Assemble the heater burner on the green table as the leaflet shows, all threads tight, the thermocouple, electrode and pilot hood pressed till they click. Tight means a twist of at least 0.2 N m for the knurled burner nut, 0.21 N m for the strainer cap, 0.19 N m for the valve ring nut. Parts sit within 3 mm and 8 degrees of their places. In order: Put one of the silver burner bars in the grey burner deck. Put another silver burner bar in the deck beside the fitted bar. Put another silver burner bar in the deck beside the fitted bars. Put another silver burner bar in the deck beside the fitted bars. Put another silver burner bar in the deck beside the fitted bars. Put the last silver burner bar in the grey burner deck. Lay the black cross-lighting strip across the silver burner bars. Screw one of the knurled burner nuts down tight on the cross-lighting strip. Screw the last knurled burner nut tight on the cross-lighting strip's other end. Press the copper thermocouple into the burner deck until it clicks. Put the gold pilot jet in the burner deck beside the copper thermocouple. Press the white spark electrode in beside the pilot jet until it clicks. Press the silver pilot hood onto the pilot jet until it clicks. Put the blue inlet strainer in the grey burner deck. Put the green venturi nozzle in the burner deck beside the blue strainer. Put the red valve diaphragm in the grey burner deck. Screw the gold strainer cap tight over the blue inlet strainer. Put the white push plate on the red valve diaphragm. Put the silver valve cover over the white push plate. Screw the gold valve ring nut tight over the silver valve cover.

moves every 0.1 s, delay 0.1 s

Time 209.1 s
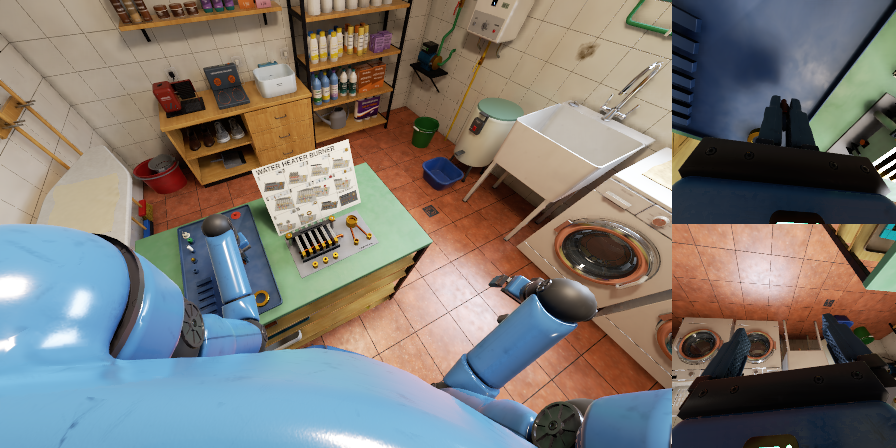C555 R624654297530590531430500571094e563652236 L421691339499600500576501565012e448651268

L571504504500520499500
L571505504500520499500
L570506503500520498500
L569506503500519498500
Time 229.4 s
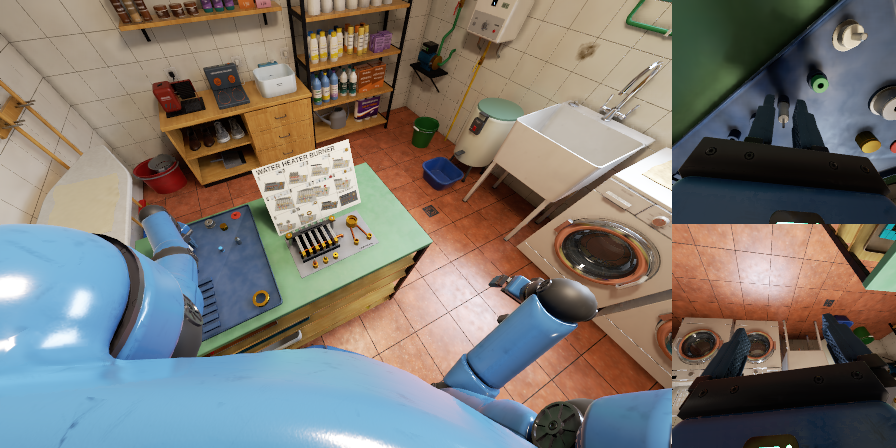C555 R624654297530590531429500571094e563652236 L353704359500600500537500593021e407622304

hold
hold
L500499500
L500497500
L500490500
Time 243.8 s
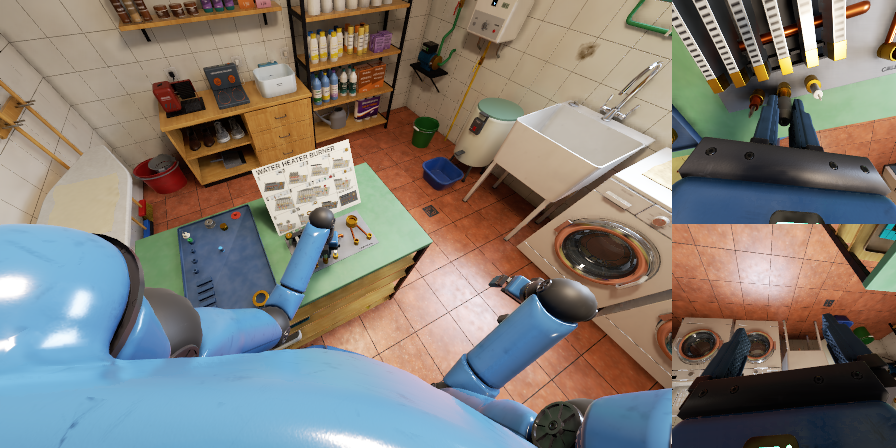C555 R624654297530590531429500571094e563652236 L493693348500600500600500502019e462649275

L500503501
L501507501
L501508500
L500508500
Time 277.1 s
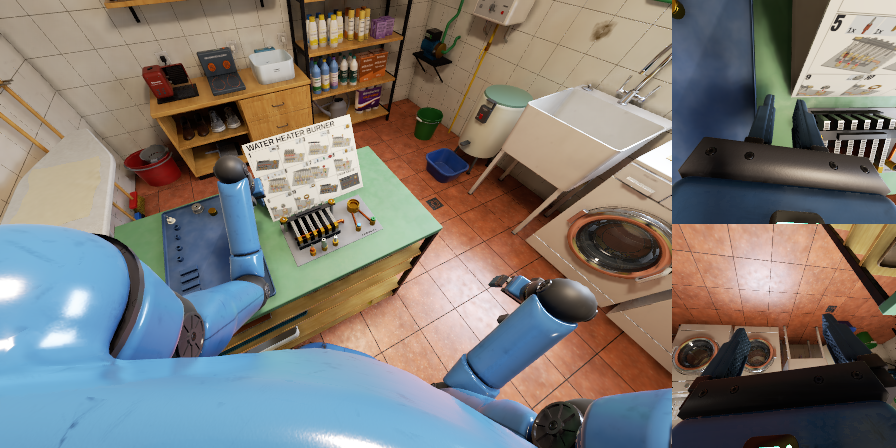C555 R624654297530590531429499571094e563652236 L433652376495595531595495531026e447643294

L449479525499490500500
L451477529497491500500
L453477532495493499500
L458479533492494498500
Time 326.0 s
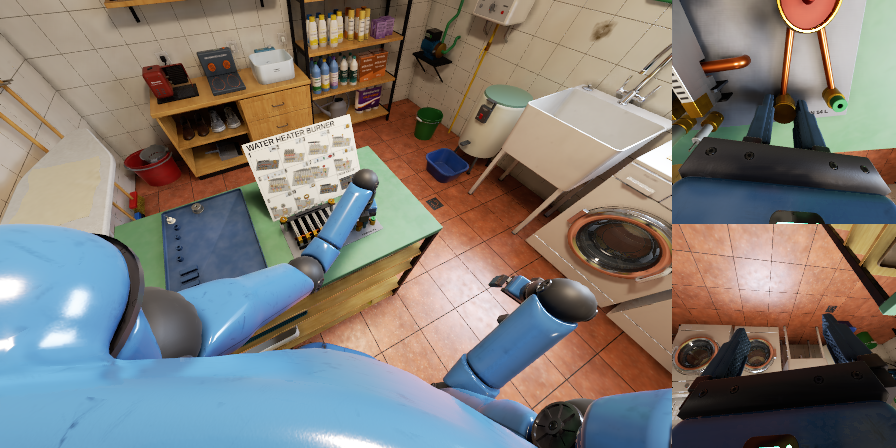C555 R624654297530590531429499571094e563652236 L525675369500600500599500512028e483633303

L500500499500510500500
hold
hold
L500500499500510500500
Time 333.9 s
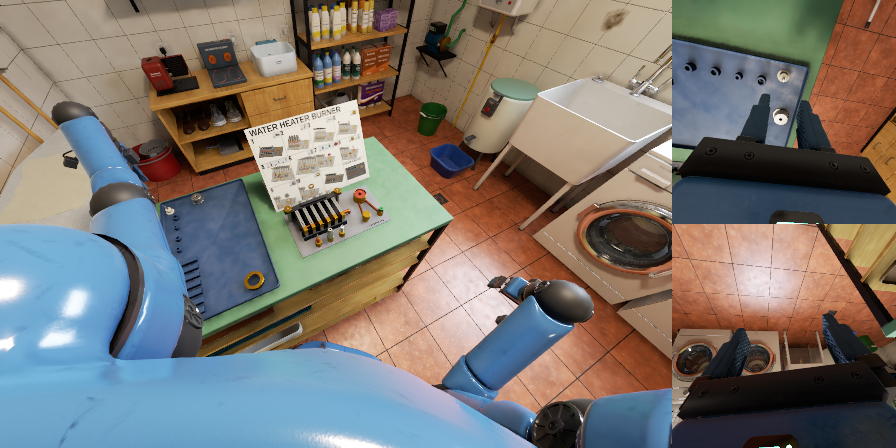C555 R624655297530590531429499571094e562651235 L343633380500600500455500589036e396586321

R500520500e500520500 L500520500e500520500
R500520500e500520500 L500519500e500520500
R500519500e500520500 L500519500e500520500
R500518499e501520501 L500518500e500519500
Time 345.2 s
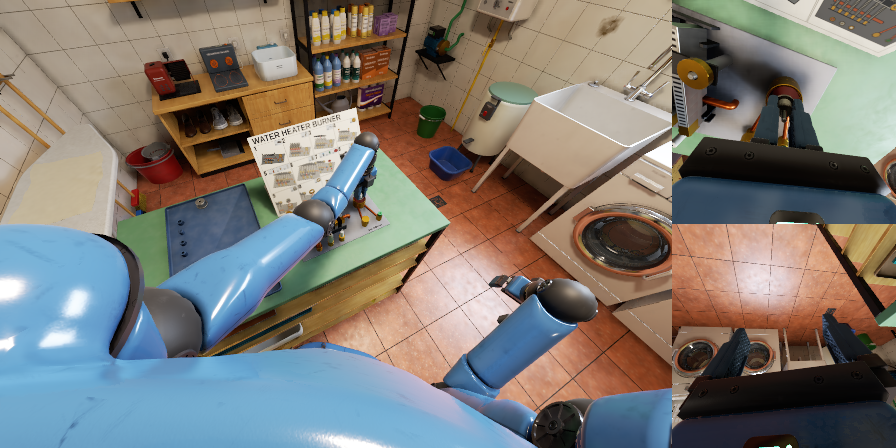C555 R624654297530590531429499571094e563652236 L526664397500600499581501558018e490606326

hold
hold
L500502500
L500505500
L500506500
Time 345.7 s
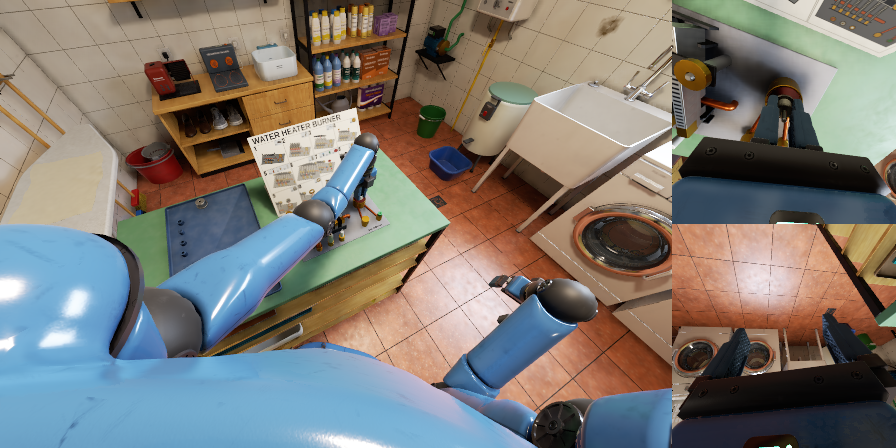C555 R624654297530590531429499571094e563652236 L526665397500600500581500558018e490606326

L500505500
hold
hold
L500500499500500500531
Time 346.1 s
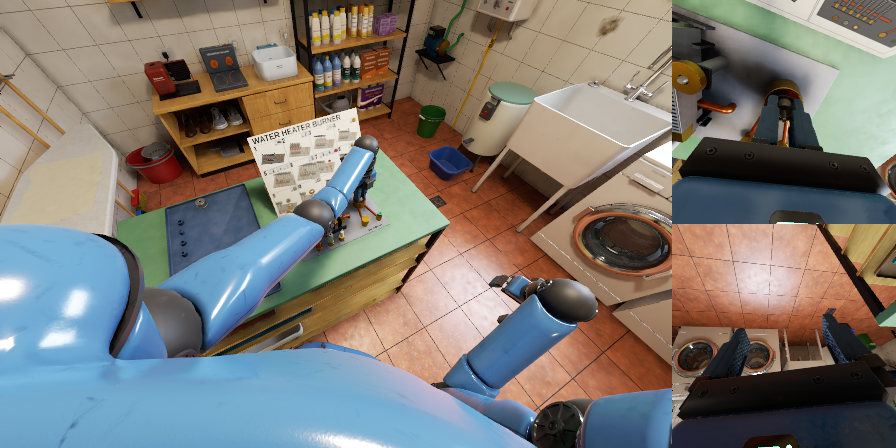C555 R624654297530590531429499571094e563652236 L526667397500600500581500558018e490605326

hold
hold
hold
hold
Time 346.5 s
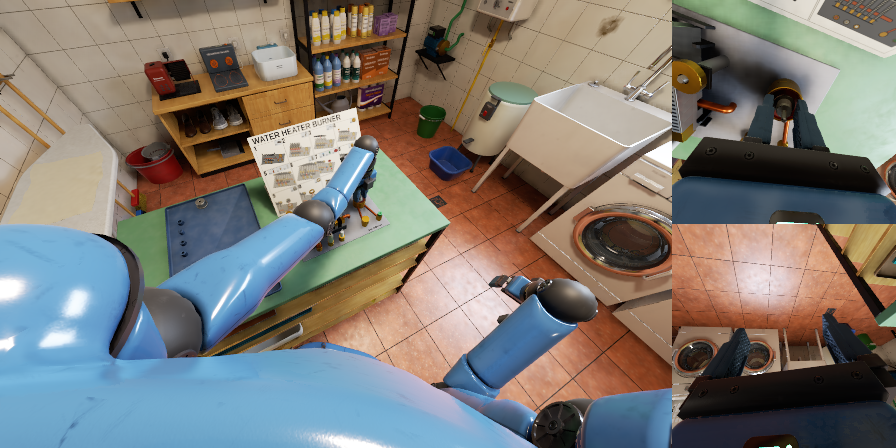C555 R624654297530590531429499571094e563652236 L526667397500600499581500558035e490606326

hold
L499498500
L497491500
L494482499502500499500
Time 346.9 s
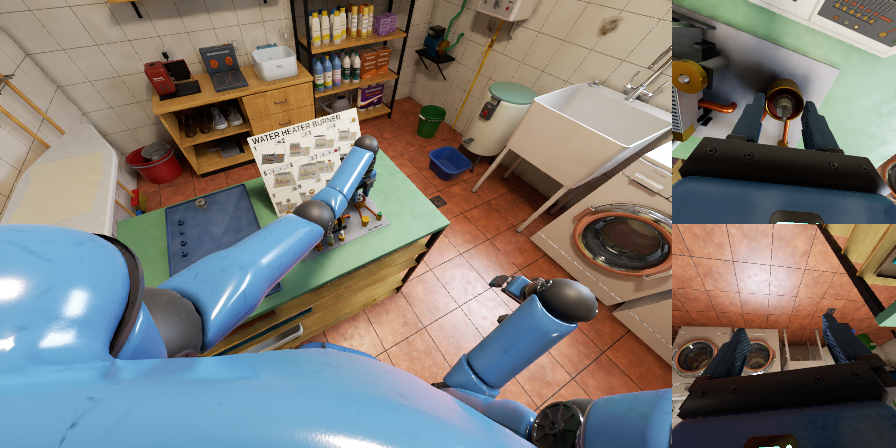C555 R624654297530590531429499571094e563652236 L526666397500600499581500558049e490606326

L487474496504499498500
L479470494506499497500
L475468493507500497500
L466470491508500497500
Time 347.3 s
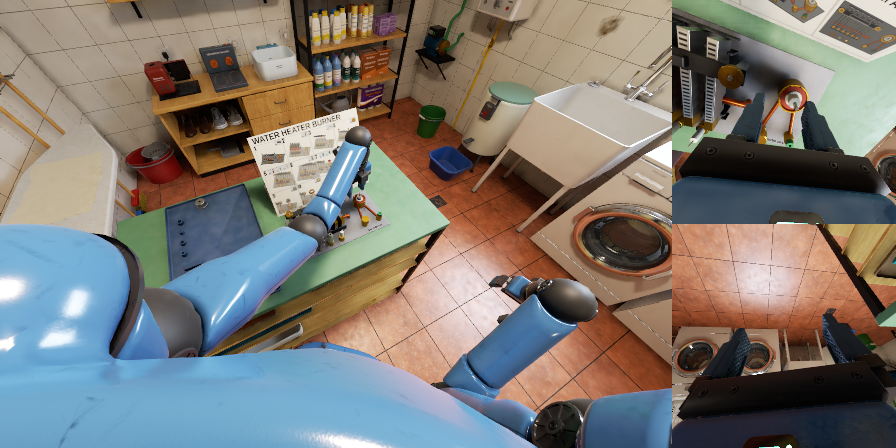C555 R624654297530590531429499571094e563652236 L519654395503600507581493559049e485615322

L455474488510499497500
L447478486512498497500
L439491483511498498500
L432504480509498500500
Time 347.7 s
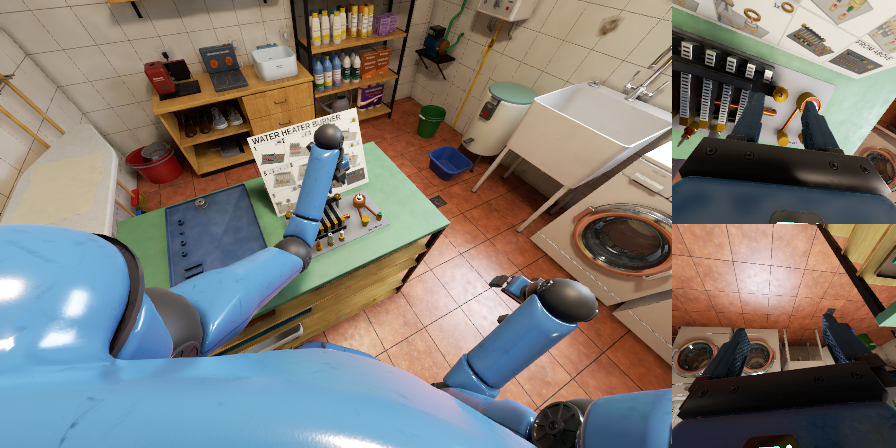C555 R624654297530590531429499571094e563652236 L499644390508597524579479558049e475628314

L429514479505498502500
L428518480502498504500
L429517481500498505500
L431513482500498505500
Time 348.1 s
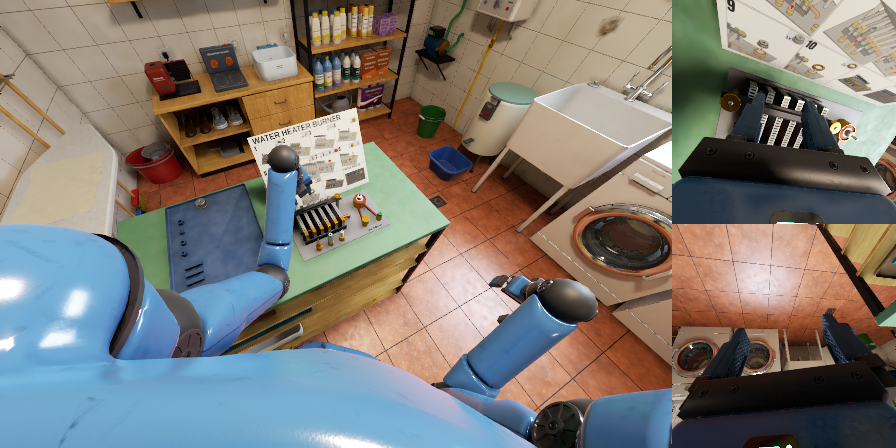C555 R624653297530590531429499571094e563652236 L469649381504595531578478558049e460640300

L431509484500497505500
L432506487499497505500
L434502490499498505500
L435498494499498505500
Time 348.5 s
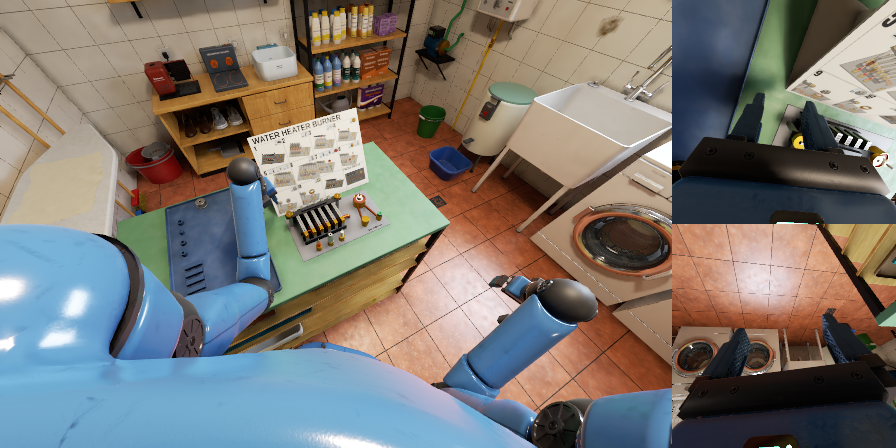C555 R624654297530590531429499571094e563652236 L443653375498595531577482561049e450644293

L436494501499497505500
L437489507499497504500
L439483513499498504500
L441478518498498503500
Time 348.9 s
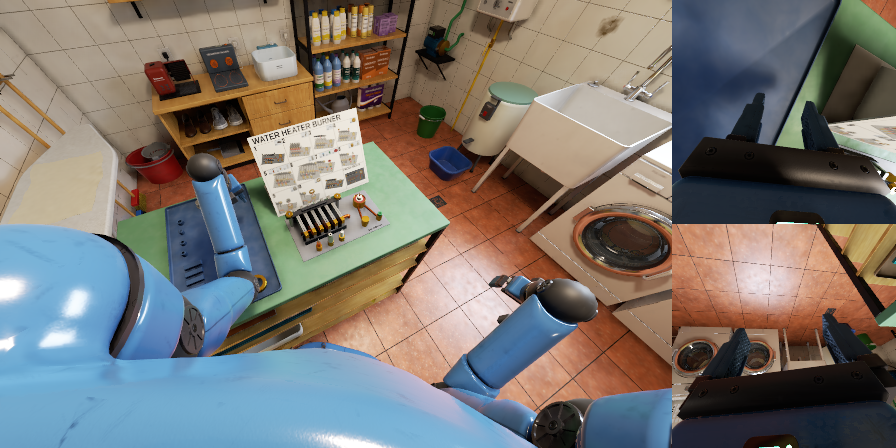C555 R624654297530590531429499571094e563652236 L412649376491595529576488564049e440641296

L442478523495498501500
L443479525493498499500
L449480525491498498500
L456479523490499496500
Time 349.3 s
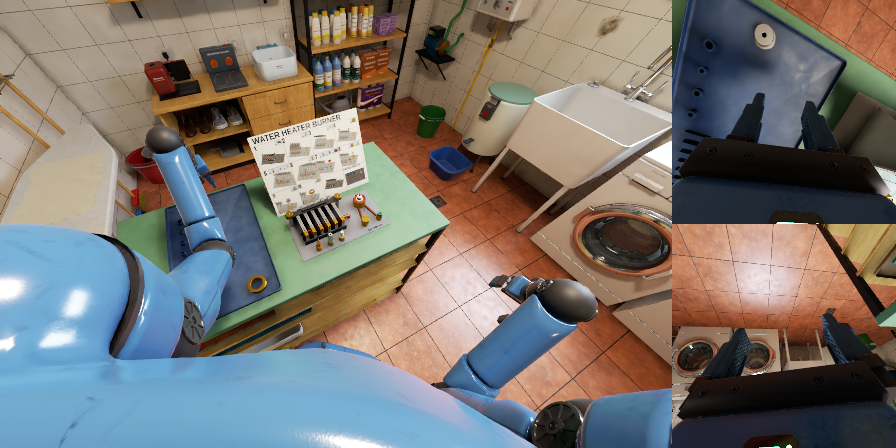C555 R624654297530590531429499571094e563652236 L387640385490597520574494567049e426628311

R500500500 L463480520490499495500
L470485516491499496500
L475491513492499496500
L481495510494499497500
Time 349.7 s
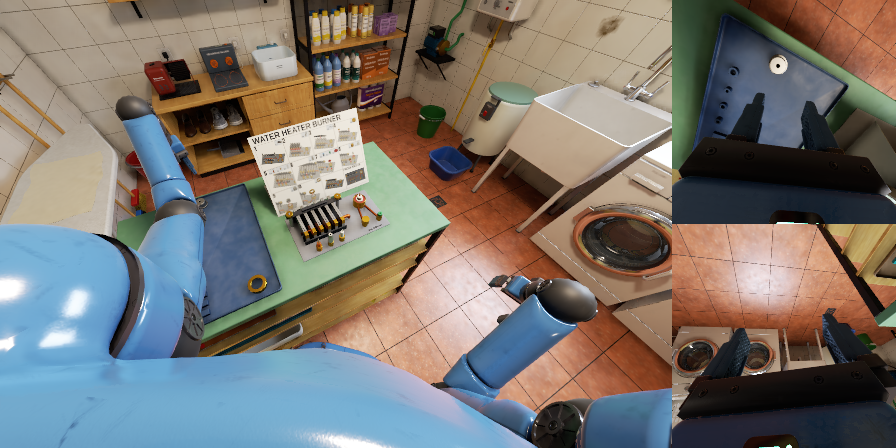C555 R624654297530590531429499571094e563652236 L372634393497600505573499568049e413604324

L489497506496500498500
L495499503498500499500
L498499501
hold
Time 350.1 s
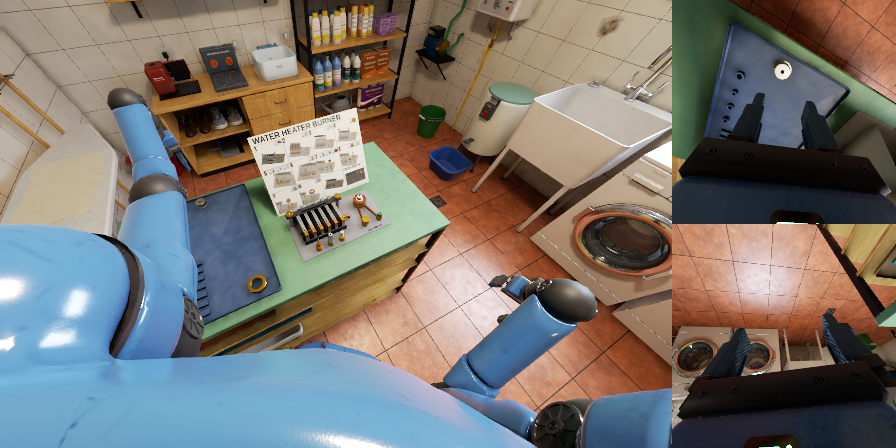C555 R624654297530590531429499571094e563652236 L367633396500600499573500569049e408589329

hold
hold
R500501500 L500501500
R500507500e500507500 L500506500e500507500
R500514500e501515501 L500514500e500515500
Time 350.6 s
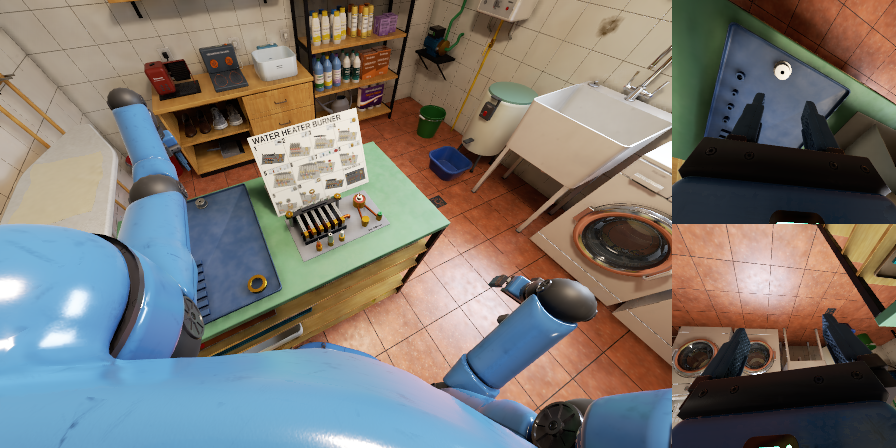C555 R624654297530590531429499571094e563652236 L367633396500600499573500569049e408589329

R500520500e500520500 L500521500e500520500
R500524500e498520498 L500525501e500522500
R500525500e497521497 L500524500e500522500
R500521500e499520499 L500521499e500521500
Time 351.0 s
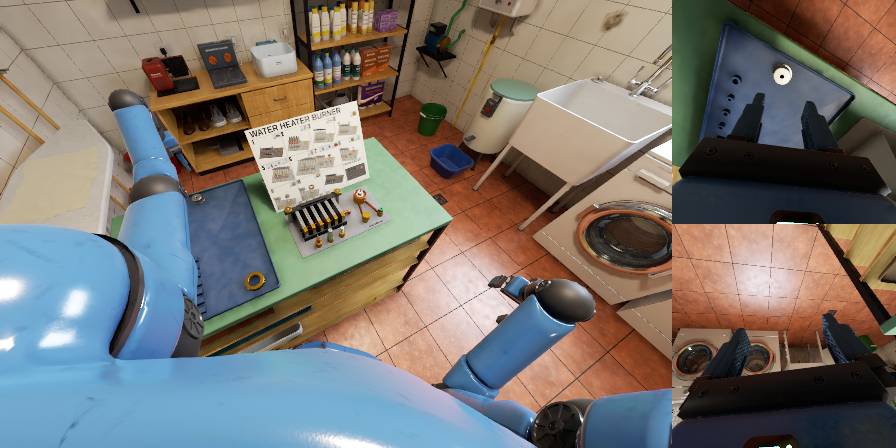C555 R624655297530590531429499571094e562652235 L367634396500600500573500569049e408590329

R500519500e500520500 L500518499e500520500
R500520499e500520500 L500520500e500521500
R500520500e501521500 L500520500e500521500
R500521500e500521500 L500521500e500521500
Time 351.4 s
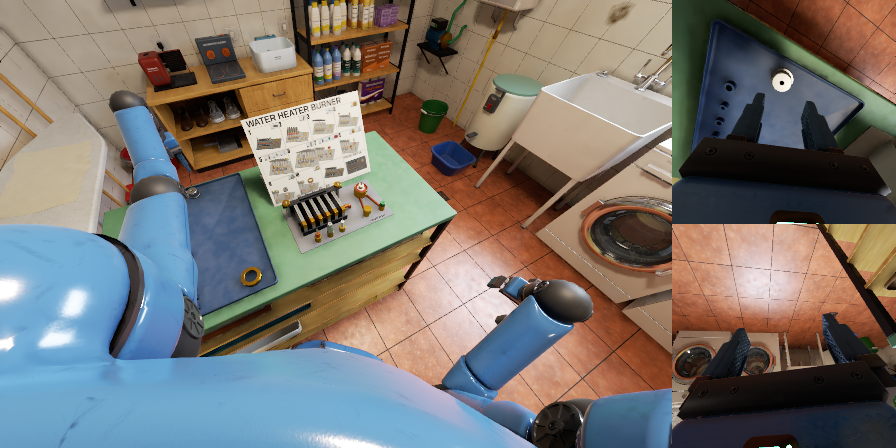C555 R624655297530590531429499571094e562653235 L367634396500600500573500569049e408591329

R500521500e500521500 L500520500e500521500
R500520500e501521500 L500520500e500521500
R500516500e503521502 L500516500e500520500
R500510500e504517504 L500510500e500516501
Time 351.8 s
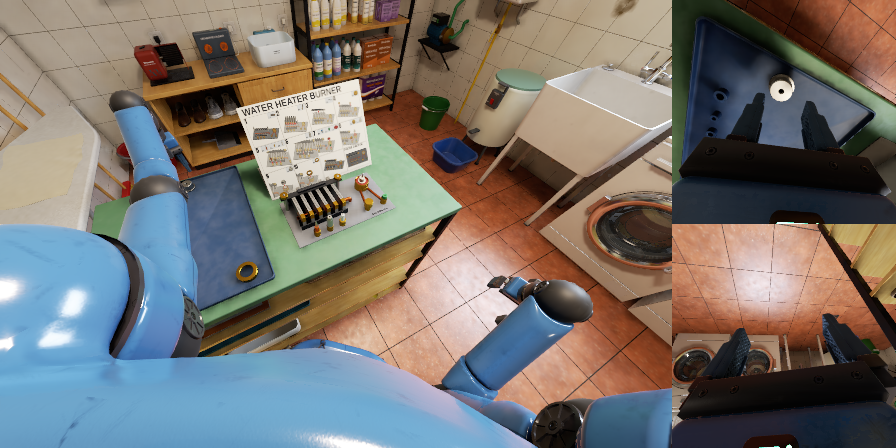C555 R624655297530590531429499571094e562652235 L367634396500600500573500569049e408590329

R501504500 L500503500
hold
R500500499
hold
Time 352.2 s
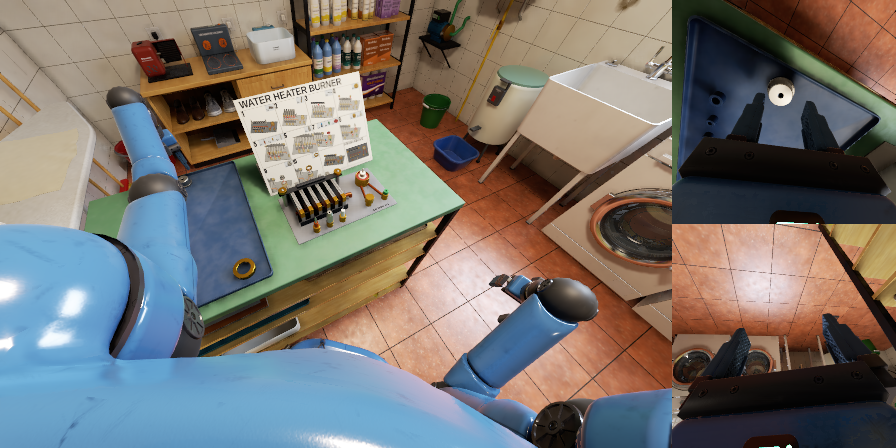C555 R624653297530590531429500571094e563652236 L367632396500600500573500569049e408589329

hold
L499508499
L497516498
L497522498
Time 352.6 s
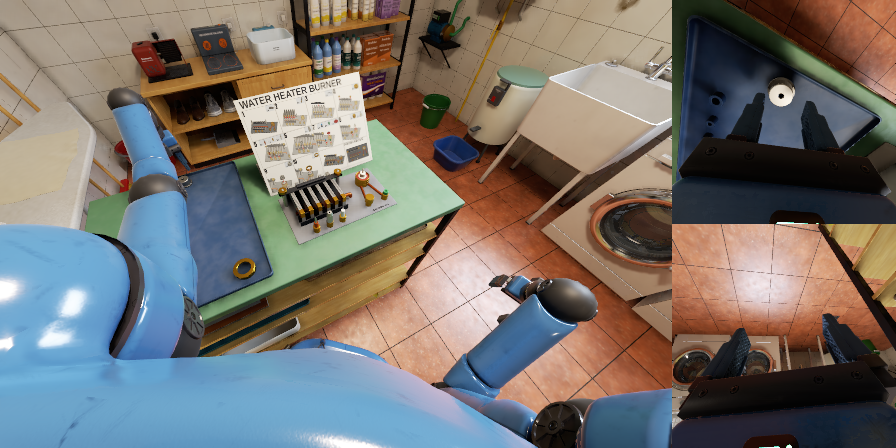C555 R624653297530590531429499571094e563652236 L367634396500600500573500569049e408589329

L498523499
L500517500
L500509500
L500503500
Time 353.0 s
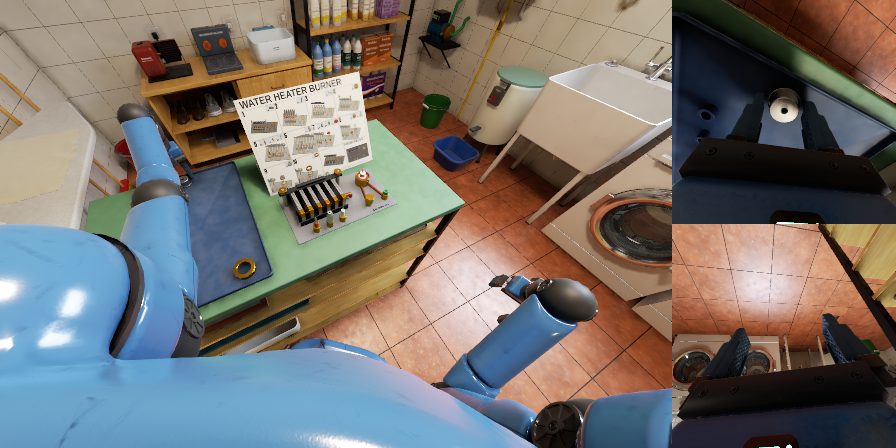C555 R624653297530590531429500571094e563652236 L366643395500600499573500569049e408592328

hold
hold
L500500500500500500460
L500500500500500500460
L501499500500500500460
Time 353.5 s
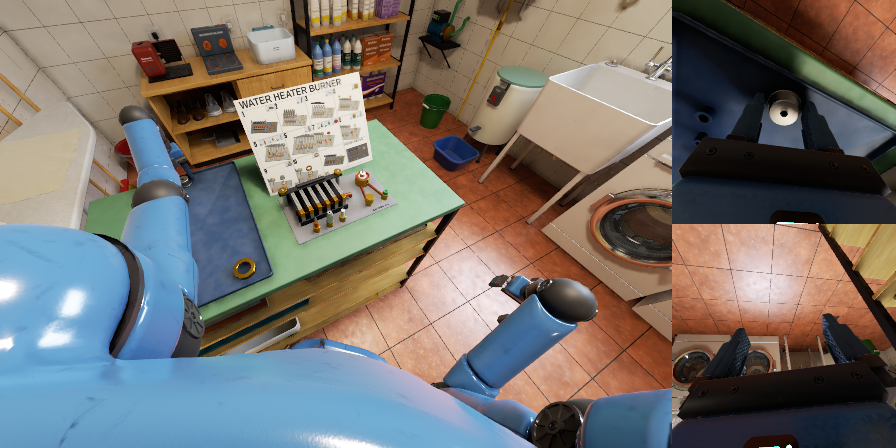C555 R624653297530590531429499571094e563652236 L366644395500600499573500569049e408592328

L501499500500500500460
L500499500501500500490
L500499500501500500490
L500500500500500500490
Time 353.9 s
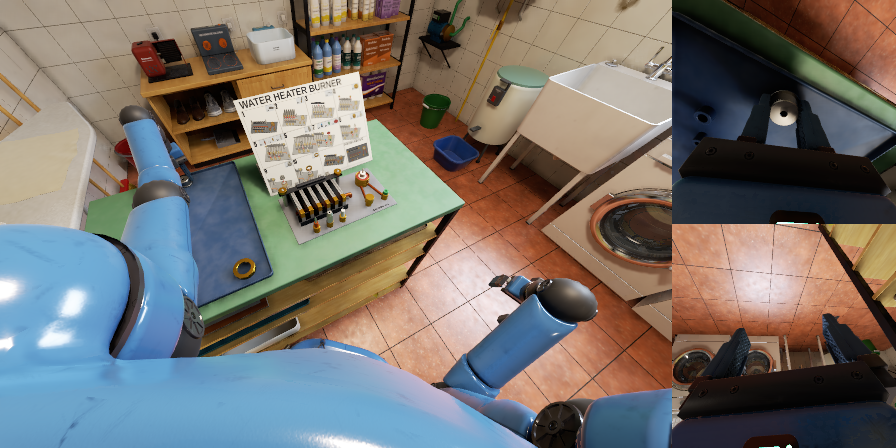C555 R624653297530590531429500571094e563652236 L366643395500600500573500569035e408593328

L500499500
L500498500
L500496500
L500495500
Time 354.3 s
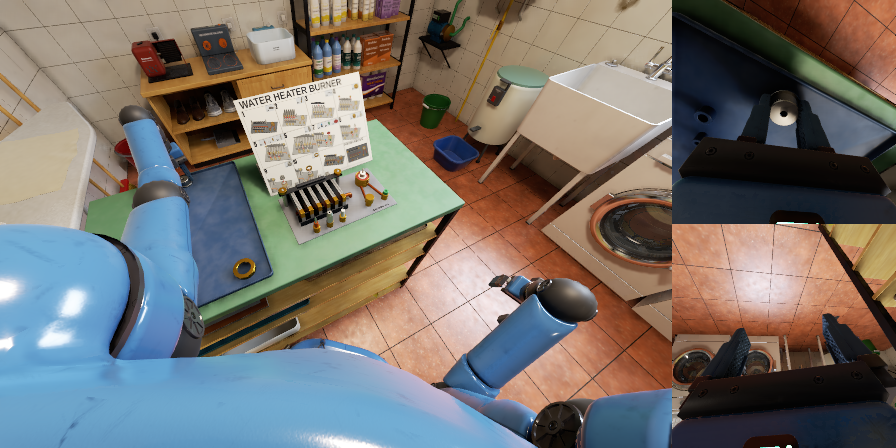C555 R624653297530590531429500571094e563652236 L366643395500600500573500569035e408592328

L500498500
L500503499
L500504499
hold
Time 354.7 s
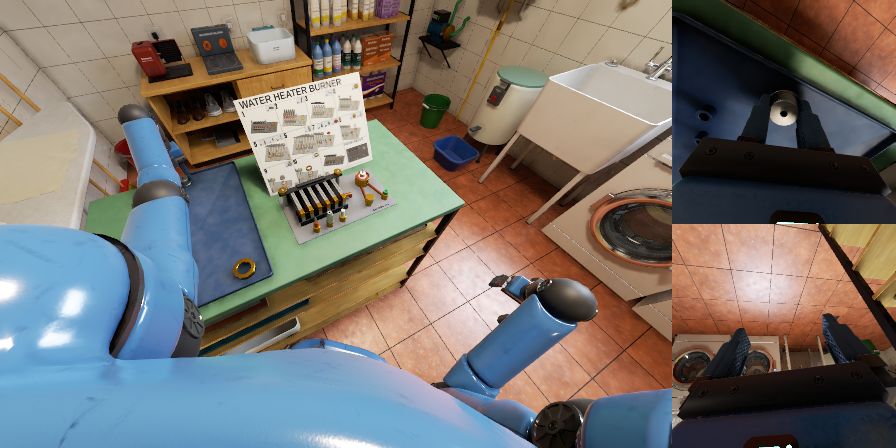C555 R624653297530590531429499571094e563652236 L366643395500600500573500569035e408592328

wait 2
R500499500 L500498500
R500495500e500495500 L500495500e500495500
R500490500e500489500 L500489500e500490500
R500485499e499484499 L500484500e500485500
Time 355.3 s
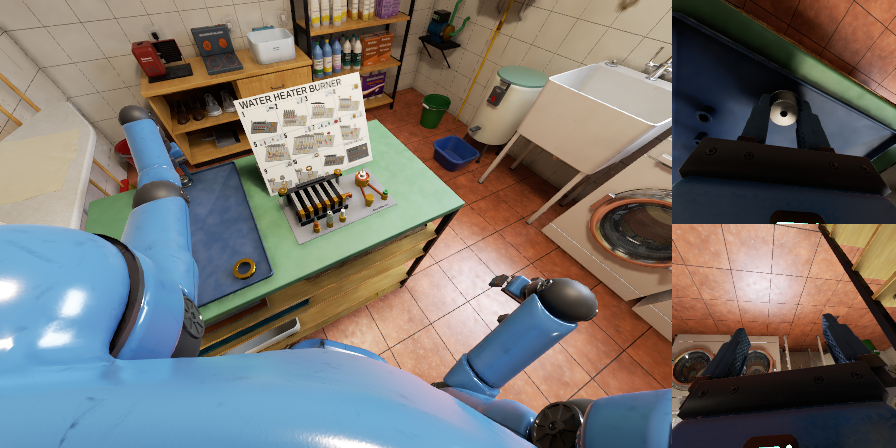C555 R624653297530590531429500571094e563652236 L366643395500600500573500569035e408593328

R500481499e500481500 L500480499e500481500
R500477499e501479501 L500476499e500479500
R500474500e503479503 L500474500e500478500
R501476500e503480503 L500476500e500479501
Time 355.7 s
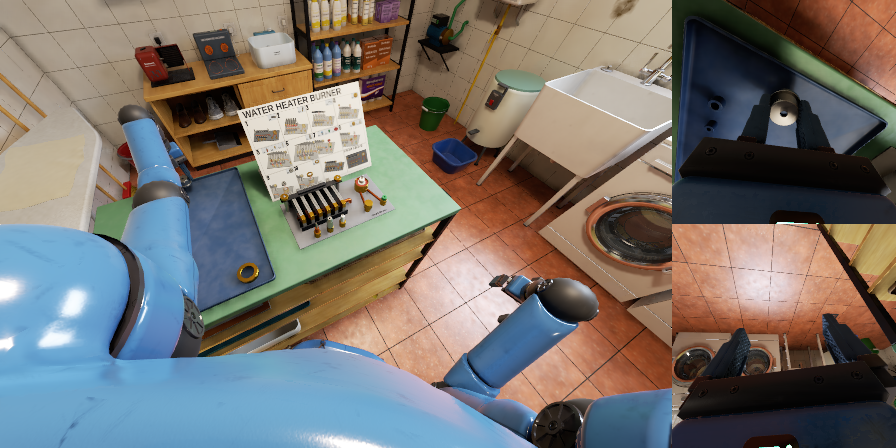C555 R624653297530590531429500571094e563652236 L366643395500600500573500569035e408592328

R501480500e501480500 L501480500e500480500
R500480500e500480500 L500479500e500480500
R500480500e500480500 L500479500e500480500
R500481500e499480499 L500481499e500481500
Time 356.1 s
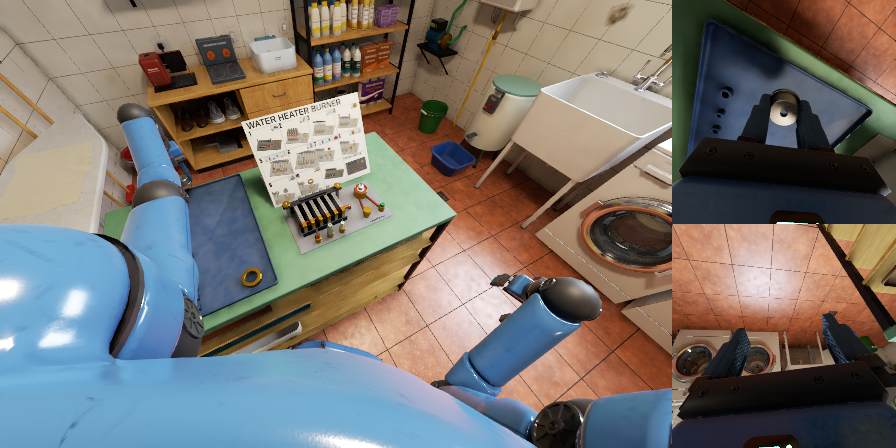C555 R624652297530590531429499571094e564652237 L366642395500600500573500569035e408592328

R500480500e499479499 L500480499e500480500
R500479499e500479500 L500478500e500479500
R500480499e500480500 L500479500e500480500
R500480500e500480500 L501479500e500481500
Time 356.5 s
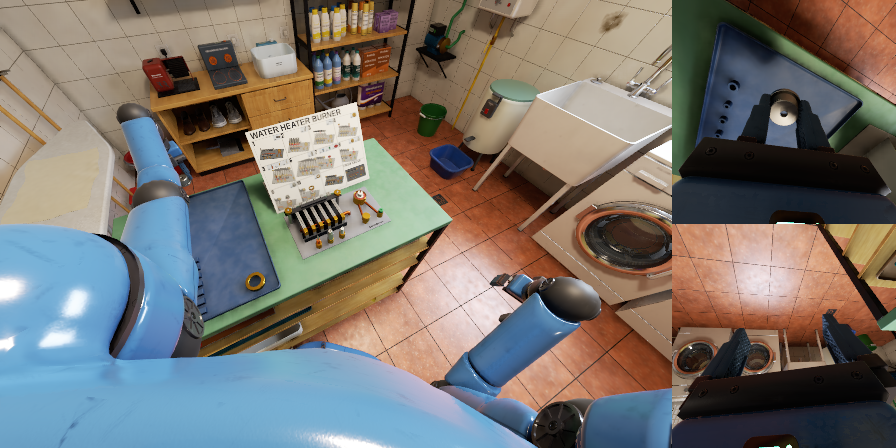C555 R624652297530590531429500571094e564652237 L366642395500600500573500569035e408592328

R500481500e500480500 L500480500e500480500
R500480500e500480500 L500480500e500480500
R500479500e500480500 L500480499e500480500
R500480500e500479500 L500479499e500480500
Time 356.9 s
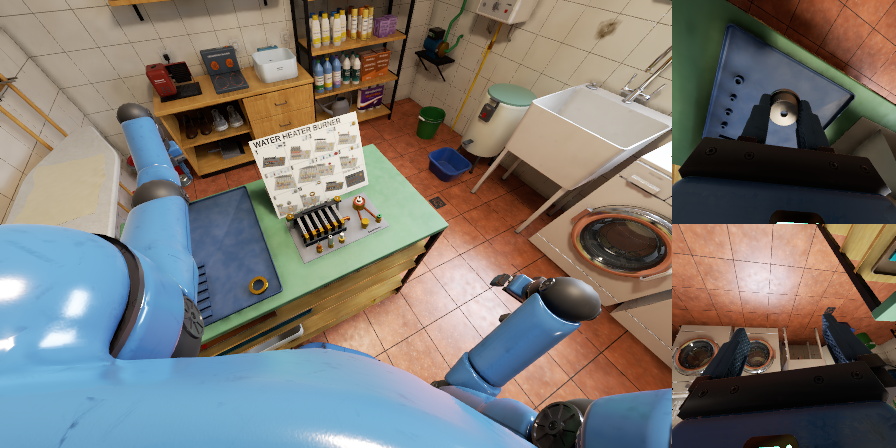C555 R624652297530590531429500571094e564652237 L366642395500600500573500569035e408592328

R500480499e500480500 L500479500e500480500
R500481499e500480500 L500480500e500480500
R501480500e500480500 L500480500e500481500
R500481500e500480500 L500480500e500481500
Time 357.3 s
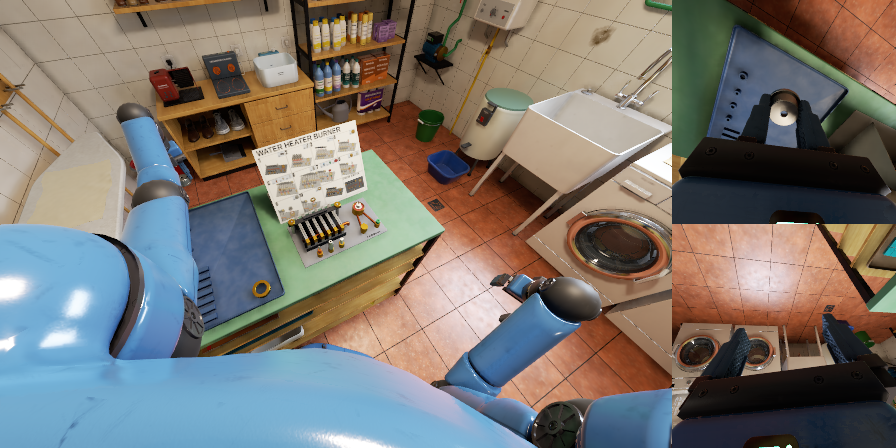C555 R624652297530590531429500571094e564652237 L366642395500600500573500569035e408592328

R500481500e500481500 L500480500e500481500
R500483499e499481499 L500482499e500482500
R500486499e496481496 L500486499e501483499
R500492500e497487497 L500492500e501488500
